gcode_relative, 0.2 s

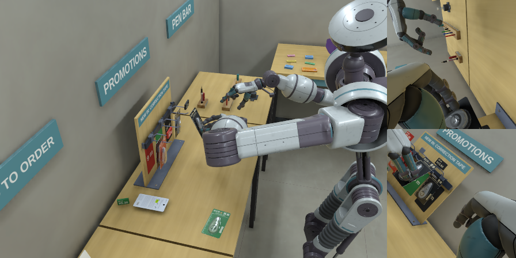R 583 -374 170, 54 11 -83, 72 45 53, 66, tips 22 -1 153, 21 116 155, 8 55 93. L 658 -100 182, 91 -6 -41, 6 100 0, 31, tips 22 -28 154, 34 -79 155, 9 -80 155. Base. Camera 247 1332 1183, 26 -79 -56, -96 -29 -4

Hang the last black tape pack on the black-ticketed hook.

T1 G91 G1 X0.0 Y0.0 Z0.0 A0.0 B0.0 C0.0 S66.1
T2 G91 G1 X17.5 Y-9.6 Z-8.5 A0.0 B0.4 C2.5 S16.6
